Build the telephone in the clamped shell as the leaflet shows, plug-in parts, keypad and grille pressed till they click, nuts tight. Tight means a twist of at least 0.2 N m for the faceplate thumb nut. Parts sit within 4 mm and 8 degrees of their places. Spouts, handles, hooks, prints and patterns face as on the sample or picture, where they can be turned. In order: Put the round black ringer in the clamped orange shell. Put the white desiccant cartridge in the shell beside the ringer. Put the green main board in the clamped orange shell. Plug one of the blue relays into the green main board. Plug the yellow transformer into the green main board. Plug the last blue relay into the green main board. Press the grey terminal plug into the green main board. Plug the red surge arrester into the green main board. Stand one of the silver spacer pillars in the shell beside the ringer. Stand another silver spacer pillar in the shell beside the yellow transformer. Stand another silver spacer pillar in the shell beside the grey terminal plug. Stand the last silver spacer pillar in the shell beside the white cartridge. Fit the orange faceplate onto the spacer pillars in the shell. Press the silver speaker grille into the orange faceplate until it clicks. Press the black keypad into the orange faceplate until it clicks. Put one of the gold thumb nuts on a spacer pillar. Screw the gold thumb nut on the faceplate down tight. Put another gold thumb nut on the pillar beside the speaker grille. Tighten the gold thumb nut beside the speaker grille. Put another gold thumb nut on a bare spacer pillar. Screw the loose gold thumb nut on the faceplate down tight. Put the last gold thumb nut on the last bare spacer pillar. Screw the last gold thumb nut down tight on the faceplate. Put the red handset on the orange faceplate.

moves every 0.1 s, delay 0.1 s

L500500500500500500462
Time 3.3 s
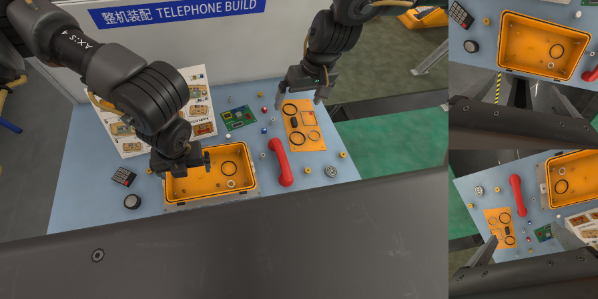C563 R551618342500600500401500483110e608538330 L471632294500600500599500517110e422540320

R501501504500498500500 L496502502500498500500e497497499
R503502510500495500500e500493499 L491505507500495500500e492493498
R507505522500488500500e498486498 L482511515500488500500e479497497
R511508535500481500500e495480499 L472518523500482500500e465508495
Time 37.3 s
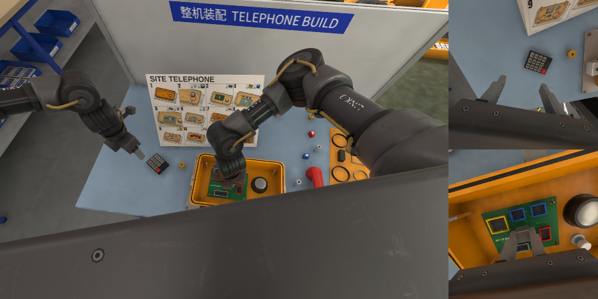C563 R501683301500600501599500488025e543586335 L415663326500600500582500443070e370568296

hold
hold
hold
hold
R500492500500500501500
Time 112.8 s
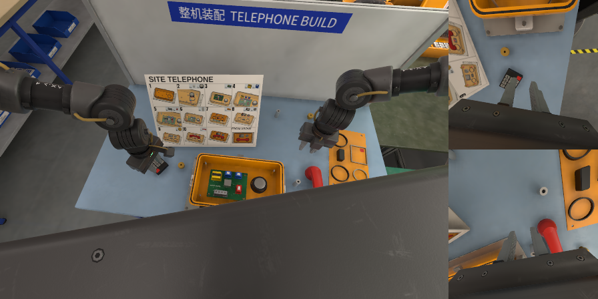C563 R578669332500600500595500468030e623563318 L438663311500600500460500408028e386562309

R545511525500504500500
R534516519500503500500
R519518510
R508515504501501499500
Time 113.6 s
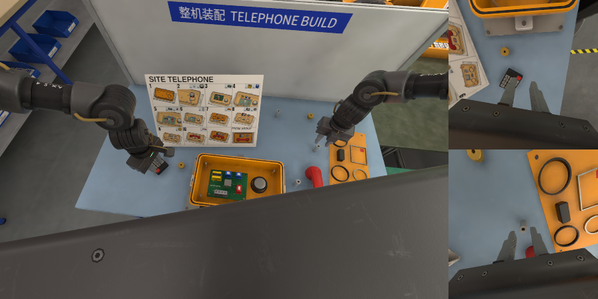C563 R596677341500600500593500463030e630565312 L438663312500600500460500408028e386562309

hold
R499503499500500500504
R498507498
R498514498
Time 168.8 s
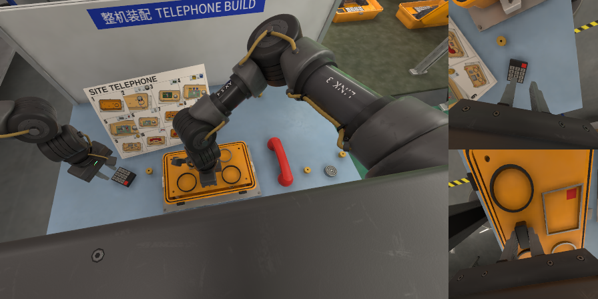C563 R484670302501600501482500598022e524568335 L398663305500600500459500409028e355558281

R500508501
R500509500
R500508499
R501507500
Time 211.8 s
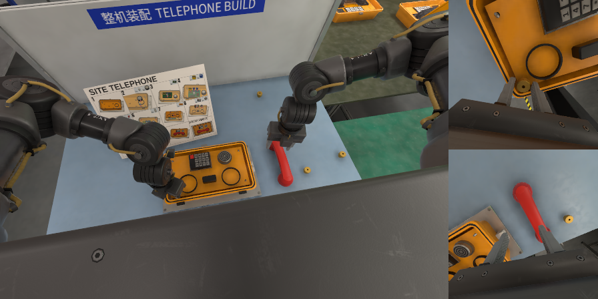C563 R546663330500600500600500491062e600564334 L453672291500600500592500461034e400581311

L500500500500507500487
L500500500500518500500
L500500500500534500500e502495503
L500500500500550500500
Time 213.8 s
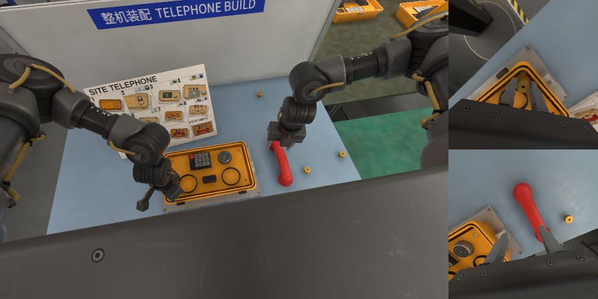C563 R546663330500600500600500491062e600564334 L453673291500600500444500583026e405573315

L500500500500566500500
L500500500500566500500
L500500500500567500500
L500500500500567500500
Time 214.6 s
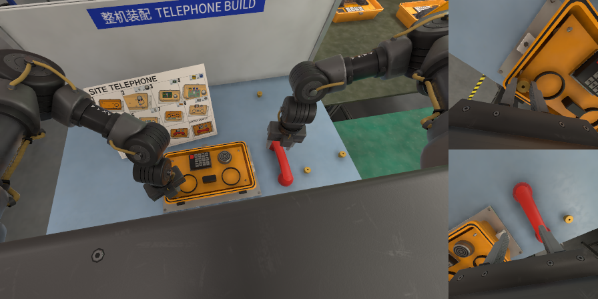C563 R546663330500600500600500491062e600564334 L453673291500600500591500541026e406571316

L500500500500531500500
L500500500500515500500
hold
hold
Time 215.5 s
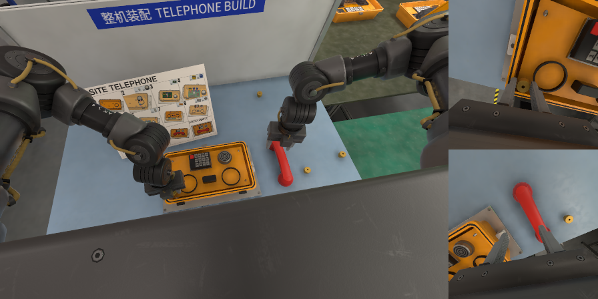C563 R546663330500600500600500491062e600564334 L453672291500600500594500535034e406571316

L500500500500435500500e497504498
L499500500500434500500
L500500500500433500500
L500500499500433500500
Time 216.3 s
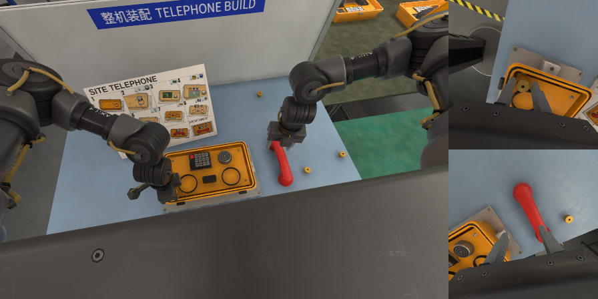C563 R546663330500600500600500491062e600564334 L453672291500600500460500592034e403575314

L500500500500434500500e498503498
L500500500500434500500
L500500500500433500500
L500500499500433501500
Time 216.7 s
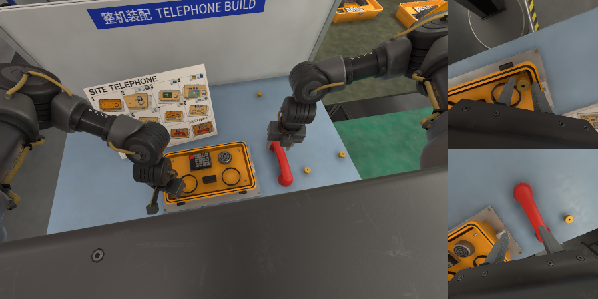C563 R546663330500600500600500491062e600564334 L453673291500600500404500527034e402577313

L500500500500433501500
L500500500500434501500e499504499
L500500500501433500500
L500500500500434500500
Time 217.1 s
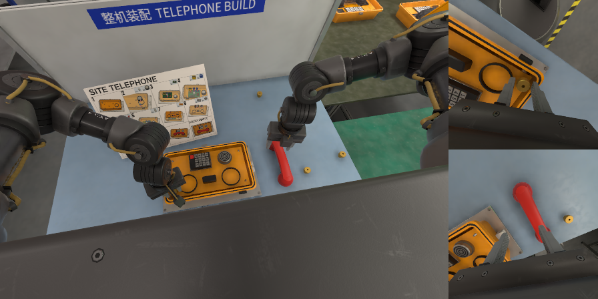C563 R546663330500600500600500491062e600564334 L453673291500600500418499442034e401579312

L500500499500433500500
L500500500500433500500e499503498
L500499500500433500500e504493503
L500499500500434500500e505490505
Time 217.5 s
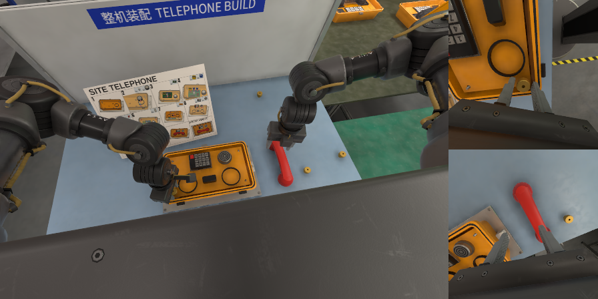C563 R546663330500600500600500491062e600564334 L453673291500600500504500400034e400580311

L500500500500434501500
L500500499500435500500
L500500500500445500500
L499500499500459500500
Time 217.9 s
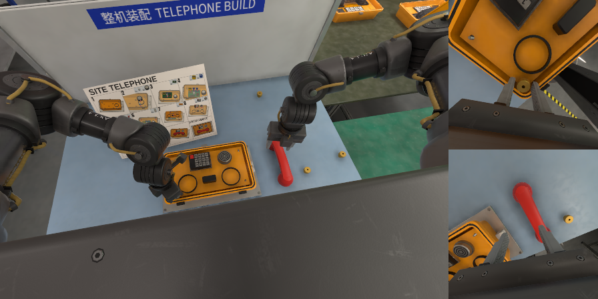C563 R546663330500600500600500491062e600564334 L453672291500600500579500438034e400580311

L500500500500477500500
hold
hold
hold
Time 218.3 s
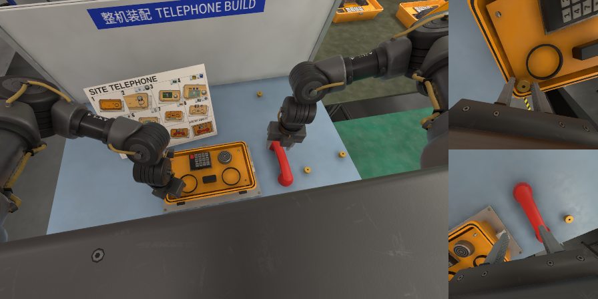C563 R546663330500600500600500491062e600564334 L453672291500600500593500463034e400581311

hold
L499500500500512500487e502496502
L499500500500526500500
L500500500500545500500
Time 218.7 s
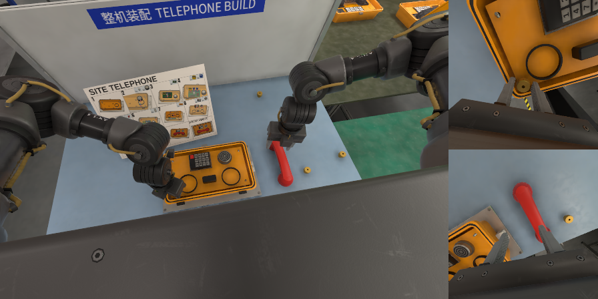C563 R546663330500600500600500491062e600564334 L453672291500600500589500454034e400580311

L501500499500557500500
L499500500500565500500e503494503
L499500500500567500500
L499500500500567500495
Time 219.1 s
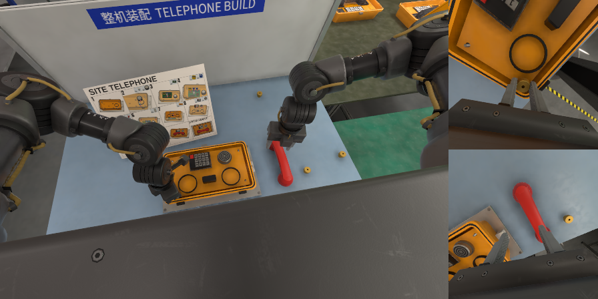C563 R546663330500600500600500491062e600564334 L453672291500600500544500410026e401579312

L499500500500567500500
L499500500500566500500e506493503
L499500500500566500500
L499500501500567500500
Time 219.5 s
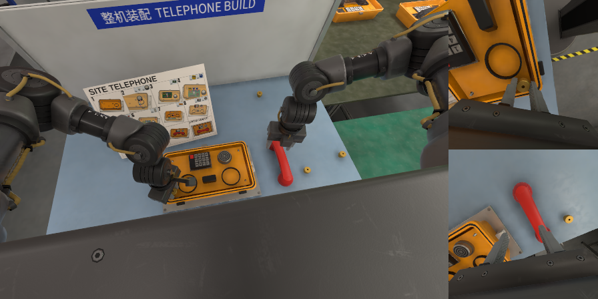C563 R546663330500600500600500491062e600564334 L453673291500600500448500414026e402576313

L499500501500567500500
L499500501500567500500e504494503
L499500501500567500500
L499500501500566500500
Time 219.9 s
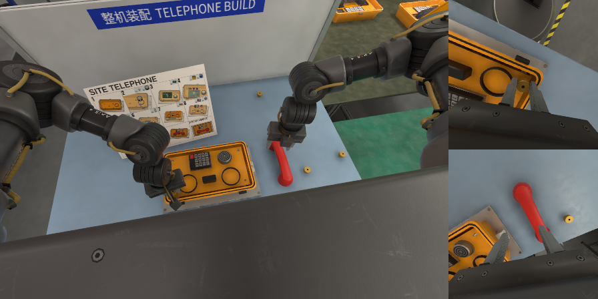C563 R546663330500600500600500491062e600564334 L453673291500600500401500486026e404575314

L499500501500567500500e505493503
L500500501500566500500
L500500501500567500500
L500500501500567500500e496503499
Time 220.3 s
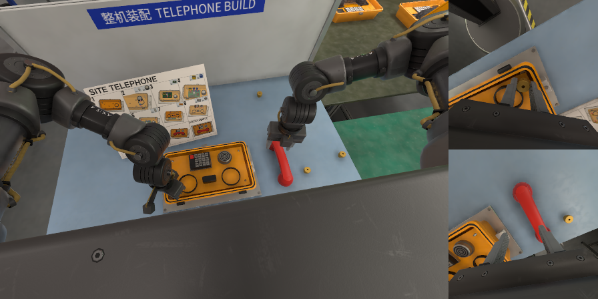C563 R546663330500600500600500491062e600564334 L453673291500600500419500559026e405573315

L500500501500567500500
L500500501500567500500
L500500500500567500500
L500500500499566500500
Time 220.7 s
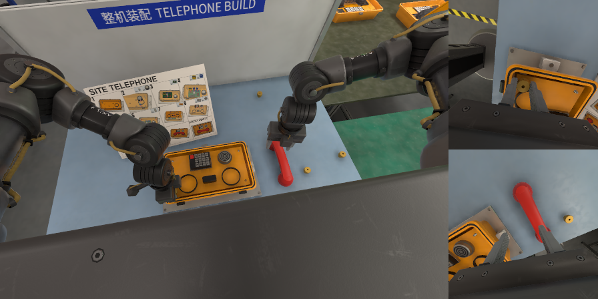C563 R546663330500600500600500491062e600564334 L453673291500600500506500600026e405573315

L500500500499566500500e499501499
L500500500499567500500e496504498
L500500500499565500500
L500500500500555500500
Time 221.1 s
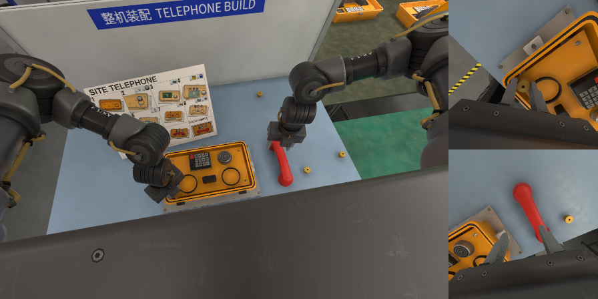C563 R546663330500600500600500491062e600564334 L453673291500600500581500559026e404574315

L500500500500541500500
L500500500500523500500
hold
hold
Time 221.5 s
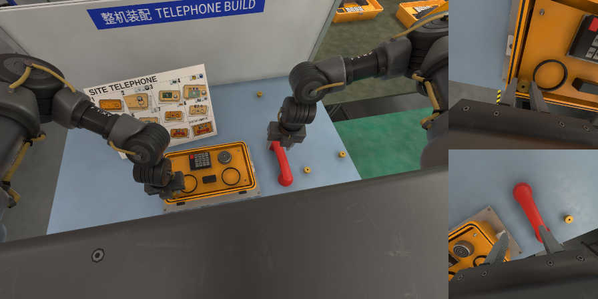C563 R546663330500600500600500491062e600564334 L453673291500600500599500516026e405573315

hold
L500500500500488500510
L500500500500473500508
L500500500500455500500
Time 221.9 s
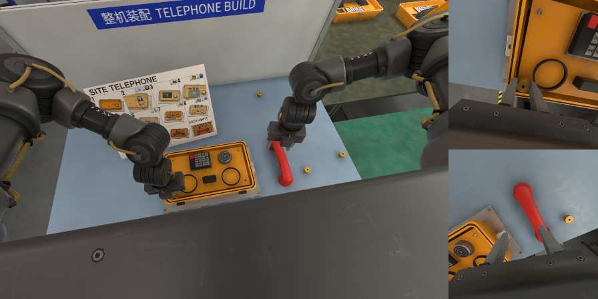C563 R546663330500600500600500491062e600564334 L453673291500600500597500523026e404574315

L500500500500443500500
L500500500500435500500e497504498
L499500499500433500500
L500500499500433500500
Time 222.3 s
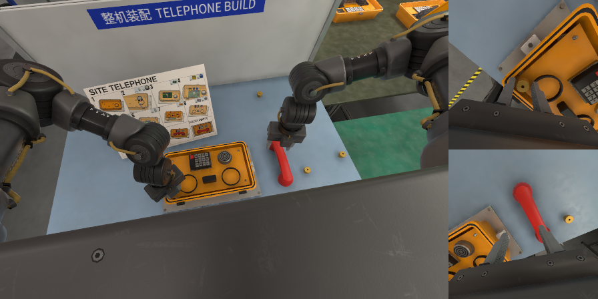C563 R546663330500600500600500491062e600564334 L453673291500600500564500577034e403575314

L500500499500434500500
L500500500500434500500e498504498
L500500500500434500500
L500500500500433500500
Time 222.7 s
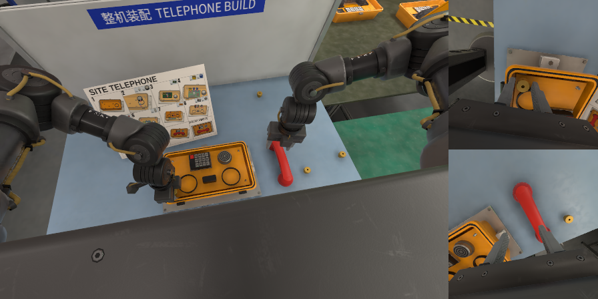C563 R546663330500600500600500491062e600564334 L453673291500600500481500598034e402577313

L500499500500433501500
L500500500500434501500
L500500500500434500500e499503498
L500500500501434500500
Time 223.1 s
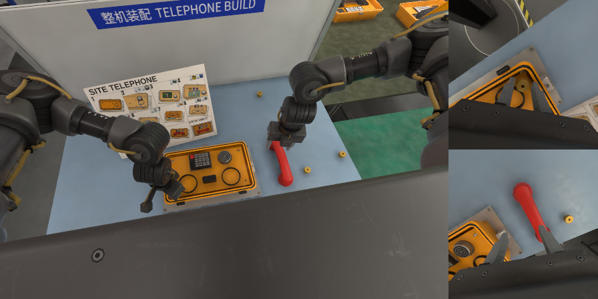C563 R546663330500600500600500491062e600564334 L453673291500600500407500537034e401580311

L500500500500434500500
L500500499500433500500
L500500499500434500500e502498501
L500499500500434501500e506492505
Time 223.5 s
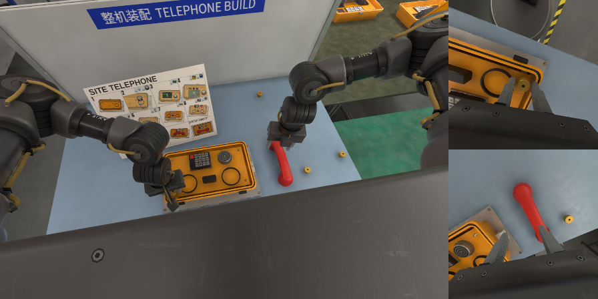C563 R546663330500600500600500491062e600564334 L453673291500600500413500451034e400581311

L500499501500434501500
L500500500500433500500e500501499
L500500499500434500500
L500500499500433500500
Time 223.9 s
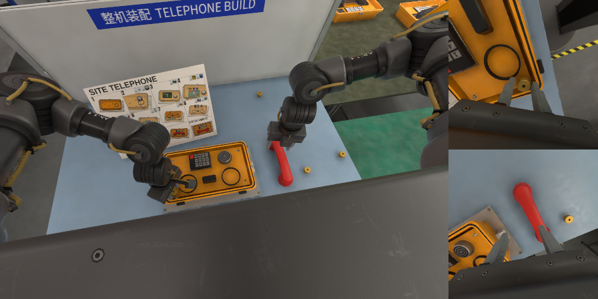C563 R546663330500600500600500491062e600564334 L453673291500600500482500402034e400580311

L500500499500433500500e500502499
L500500500500433500500e503493504
L500500500500436500500
L500500500500446500500
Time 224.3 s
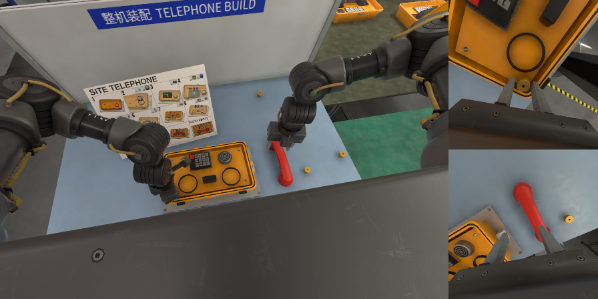C563 R546663330500600500600500491062e600564334 L453673291500600500565500424034e401579312

L500500500500459500500
L500500500500477500500
L500500500500491500500
hold
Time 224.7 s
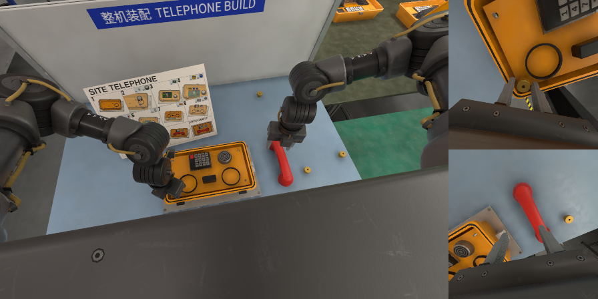C563 R546663330500600500600500491062e600564334 L453672291500600500593500462034e400580311

hold
L500499500500509500482
L499500500500520500500e502495502
L499500500500539500500
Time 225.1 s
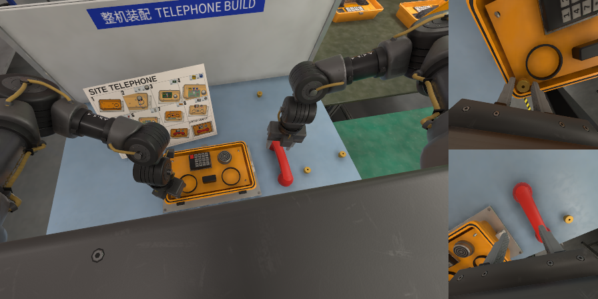C563 R546663330500600500600500491062e600564334 L453672291500600500592500460034e400580311

L500500500500554500500
L499500500500564500500
L499500500500567500500e504494503
L499500500500567500500
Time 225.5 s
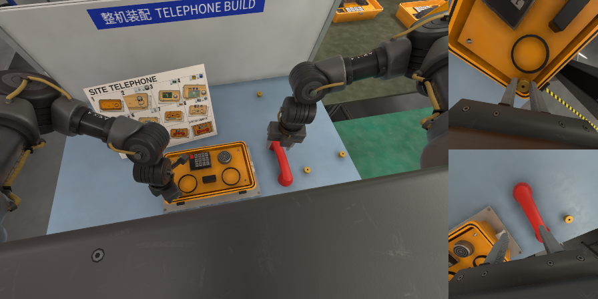C563 R546663330500600500600500491062e600564334 L453673291500600500550500413026e401579312

L499500500500567500500
L499500500500567500500e504494503
L499500500500567500500
L499500501500566500500
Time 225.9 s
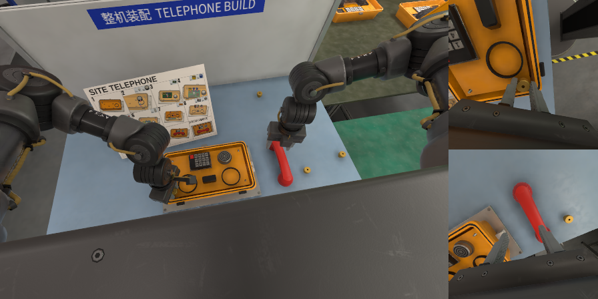C563 R546663330500600500600500491062e600564334 L453673291500600500464500407026e402577313

L499500501500566500500e503494503
L499500501500567500500
L499500501500567500500
L499500501500567500500e504493503
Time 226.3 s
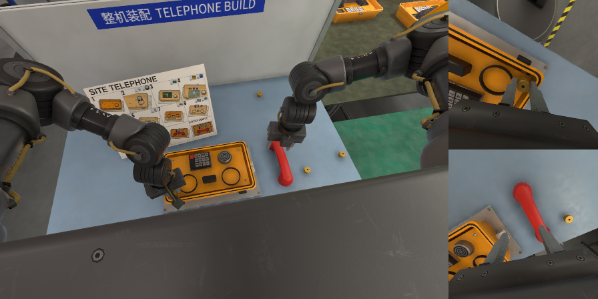C563 R546663330500600501600500491062e600564334 L453673291500600500402500479026e404574315

L499500501500567500500
L500500501500567500500
L500500501500566500500e496504498
L500500501499567500500
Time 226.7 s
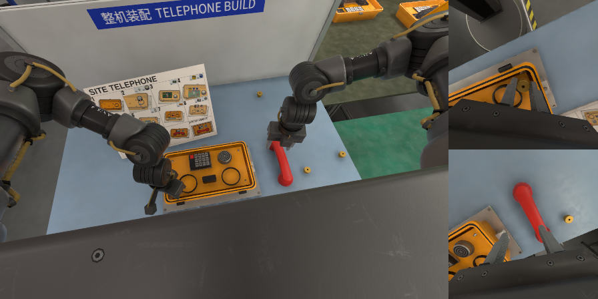C563 R546663330500600501600500491062e600564334 L453673291500600500422500563026e405573315

L500500501499564500500
L500500501500551500500
L500500500500536500500
L500500500500527500500
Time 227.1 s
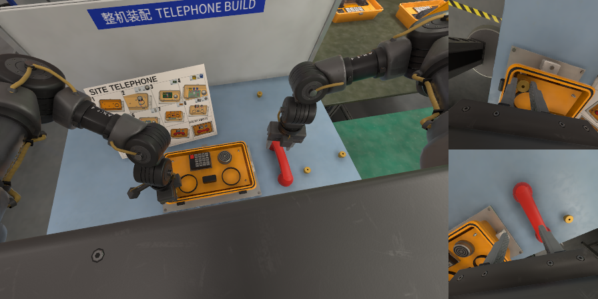C563 R546663330500600501600500491062e600564334 L453673291500600500487500599026e405573315

L500500500500524500500
L500500500499524500500
L500500500499524500500
L500500500499524500500
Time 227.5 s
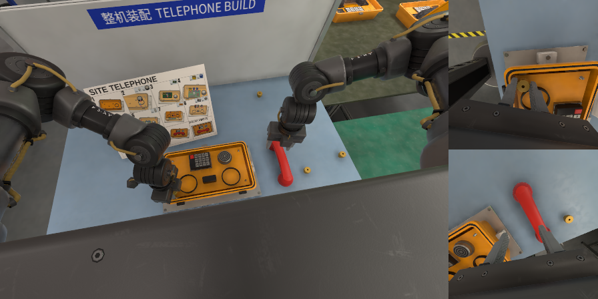C563 R546663330500600500600500491062e600564334 L453673291500600500516500599026e405573315

L500500500499523500500
L500500500499523500500e495506497
L500500500499524500500
L500500500499524500500
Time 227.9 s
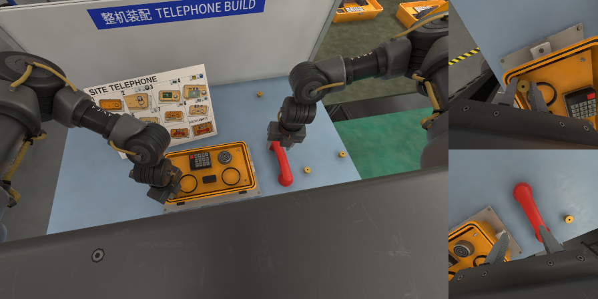C563 R546663330500600500600500491062e600564334 L453673291500600500546500589026e405573315

L500500500499524500500
L500500500500524500500
L500500500500523500500
L500500500500519500500
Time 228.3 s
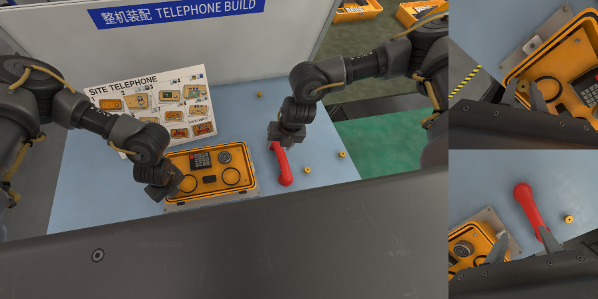C563 R546663330500600500600500491062e600564334 L453673291500600500574500567026e404574315

L500500500500513500500
L500500500500509500500
L500500500500500500500
hold
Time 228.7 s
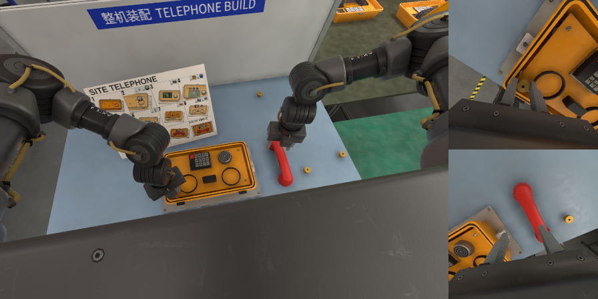C563 R546663330500600500600500491062e600564334 L453673291500600500584500555026e405573315

hold
hold
hold
L500500500500500500500
L500500500500504500500
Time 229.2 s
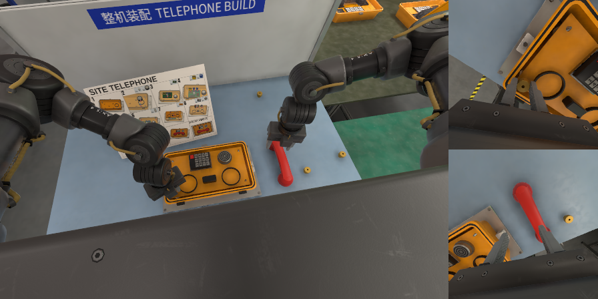C563 R546663330500600500600500491062e600564334 L453673291500600500582500557026e404573315

L500500500500509500500
L500500500500513500500
L500500500500513500500
L500500500500510500500
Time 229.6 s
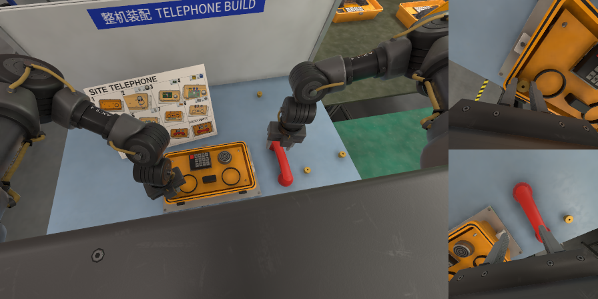C563 R546663330500600500600500491062e600564334 L453673291500600500589500546026e404573315

hold
hold
hold
L500500499500501500515
hold
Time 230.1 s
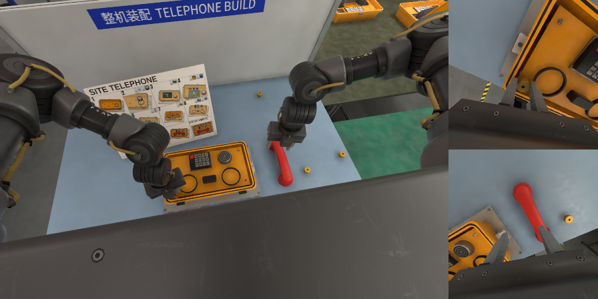C563 R546663330500600500600500491062e600564334 L453673291500600500590500543026e404573315

hold
hold
hold
hold
R507501500500500500480 L500493501
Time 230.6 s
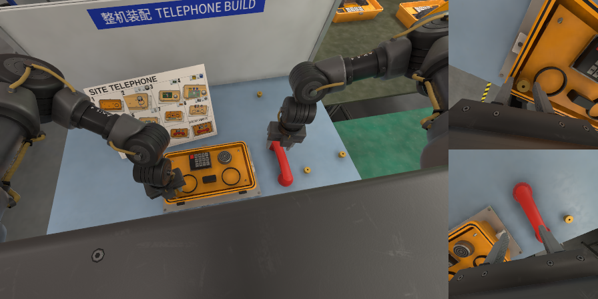C563 R546663330500600500600500491062e600564334 L453673291500600500591500542041e405573315

R517503501 L498485502500498500500
R534507502 L490479504500491500500
R548510503 L481479504500484500500
R561512504 L475483506500480500500
